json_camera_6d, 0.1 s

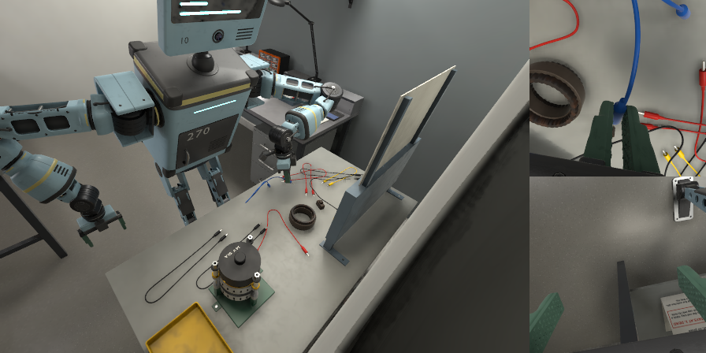R -613 227 947, -8 73 67, 72 -43 55, 110. L 98 10 1035, 18 78 61, 17 -63 76, 10. Base. Camera 1563, 9 -75 -66
{"right": {"position": [-0.613, 0.227, 0.947], "rotation": [-0.691, -0.526, 0.495, 0.719, -0.428, 0.548], "gripper": 0.110}, "left": {"position": [0.098, 0.010, 1.035], "rotation": [-0.969, 0.033, 0.245, 0.170, -0.630, 0.758], "gripper": 0.010}, "base": [0.000, 0.000, 0.000]}

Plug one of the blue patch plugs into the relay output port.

{"right": {"position": [-0.613, 0.226, 0.947], "rotation": [-0.691, -0.527, 0.495, 0.719, -0.428, 0.548], "gripper": 0.110}, "left": {"position": [0.150, -0.014, 1.055], "rotation": [-0.939, -0.069, 0.336, 0.309, -0.597, 0.740], "gripper": 0.000}, "base": [0.000, 0.000, 0.000]}
